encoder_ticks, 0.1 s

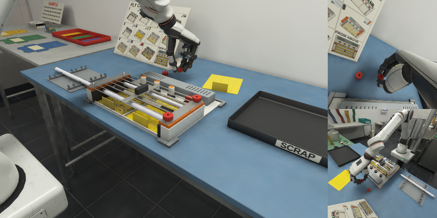R joints -7 33 82 -36 39 32, 802 52 60, -1 0 -100, 95 -31 -1, 17, tips 22 48 176, 33 87 177, 8 87 177, -14 61 79, -31 60 72. Torso joints 416. Base. Camera 69 -472 380, 67 55 -50, 64 -77 1
1973,2423,2982,1636,2495,2414,17,22,48,176,33,87,177,8,87,177,-14,61,79,-31,60,72,416,0,0,2048

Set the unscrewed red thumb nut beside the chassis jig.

1953,2451,2979,1531,2526,2567,3,22,59,172,33,83,176,8,78,174,-15,61,79,-30,59,72,416,0,0,2048
